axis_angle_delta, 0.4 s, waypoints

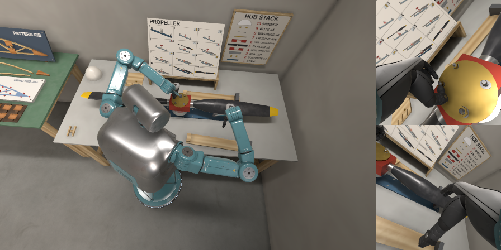R 451 -289 293, 0 0 -100, 97 26 0, 96, tips 15 -22 118, 21 115 118, 4 117 120. L 487 106 176, 0 0 -100, -96 -28 0, 13, tips 17 -27 106, 17 -66 108, 7 -44 74. Base. Camera -155 -367 1199, 42 23 -88, 55 -83 4

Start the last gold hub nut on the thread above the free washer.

right position: 0.0 0.0 0.0; thumb: 0.0 0.0 0.0
left position: 0.0 1.7 3.8; gripper: 1.3; thumb: 0.0 0.1 0.0; index: 0.0 -0.1 0.0; middle: 0.0 0.0 0.0
base: 0.0 0.0 0.0
